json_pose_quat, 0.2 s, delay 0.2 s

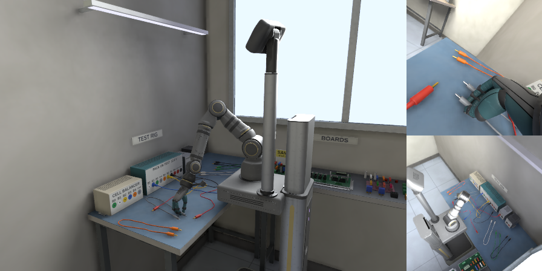R 294 314 12, -10 2 -100, 33 94 -2, 5, tips 13 29 104, 18 47 106, 4 46 104. Base. Camera -375 1207 625, 50 -83 -22, -86 -51 -2
{"arm": {"position": [0.294, 0.314, 0.012], "rotation": [0.050, -0.168, -0.985, -0.001], "gripper": 0.005, "thumb": [0.013, 0.029, 0.104], "index": [0.018, 0.047, 0.106], "middle": [0.004, 0.046, 0.104]}, "base": [0.000, 0.000, 0.000]}

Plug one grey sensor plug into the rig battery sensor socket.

{"arm": {"position": [0.303, 0.317, 0.038], "rotation": [0.056, -0.194, -0.979, 0.009], "gripper": 0.000, "thumb": [0.014, 0.043, 0.100], "index": [0.017, 0.038, 0.102], "middle": [0.004, 0.044, 0.104]}}
